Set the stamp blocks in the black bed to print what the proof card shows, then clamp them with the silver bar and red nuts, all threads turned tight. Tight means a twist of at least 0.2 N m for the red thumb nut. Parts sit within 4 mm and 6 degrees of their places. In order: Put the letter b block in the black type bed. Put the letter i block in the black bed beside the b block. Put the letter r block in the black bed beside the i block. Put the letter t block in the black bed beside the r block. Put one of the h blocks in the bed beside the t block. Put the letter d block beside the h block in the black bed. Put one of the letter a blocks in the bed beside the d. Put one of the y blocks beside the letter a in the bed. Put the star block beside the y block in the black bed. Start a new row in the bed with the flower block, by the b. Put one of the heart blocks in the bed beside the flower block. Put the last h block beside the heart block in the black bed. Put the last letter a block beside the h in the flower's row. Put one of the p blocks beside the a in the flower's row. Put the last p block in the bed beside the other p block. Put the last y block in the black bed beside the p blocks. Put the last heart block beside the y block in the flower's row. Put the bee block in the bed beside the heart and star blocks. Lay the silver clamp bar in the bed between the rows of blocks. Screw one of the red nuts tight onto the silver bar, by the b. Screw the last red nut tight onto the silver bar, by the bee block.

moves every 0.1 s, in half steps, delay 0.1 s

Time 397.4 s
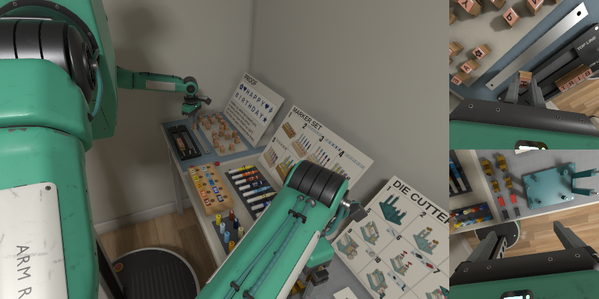C536 R534620313500600499535499406110e471576245 L457668530500600501448501415019e370595510

L416508432496584500500
L432506448498564502500e454452516
L457504468498542500500e473472508
L479502486498520500500e490486505
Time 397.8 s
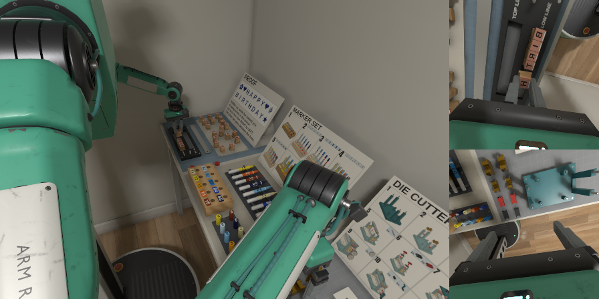C536 R534620313500600499535499406110e471576245 L440670517500600500409500458019e354581515

L494500495500506500500
hold
L498500500500500500500
hold
hold
